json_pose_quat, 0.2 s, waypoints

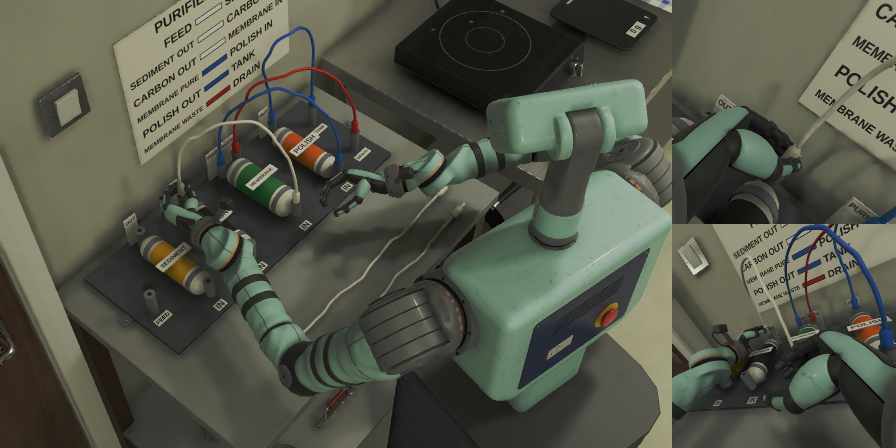R 452 61 118, -12 93 -34, 99 12 0, 25, tips 13 20 104, 18 58 105, 3 58 105. L 672 268 94, 84 -52 -17, -53 -85 -1, 9, tips 13 -30 105, 17 -51 105, 4 -51 105. Base. Camera -406 698 1411, 49 -37 -78, -58 -81 2
{"right": {"position": [0.452, 0.061, 0.118], "rotation": [0.431, -0.542, -0.613, -0.381], "gripper": 0.025, "thumb": [0.013, 0.020, 0.104], "index": [0.018, 0.058, 0.105], "middle": [0.003, 0.058, 0.105]}, "left": {"position": [0.672, 0.268, 0.094], "rotation": [0.173, 0.734, -0.214, 0.621], "gripper": 0.009, "thumb": [0.013, -0.030, 0.105], "index": [0.017, -0.051, 0.105], "middle": [0.004, -0.051, 0.105]}, "base": [0.000, 0.000, 0.000]}

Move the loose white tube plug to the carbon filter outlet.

{"right": {"middle": [0.003, 0.059, 0.105]}, "left": {"position": [0.673, 0.268, 0.089], "rotation": [0.173, 0.735, -0.213, 0.619], "gripper": 0.000, "thumb": [0.014, -0.054, 0.093], "index": [0.017, -0.034, 0.098], "middle": [0.004, -0.040, 0.100]}}
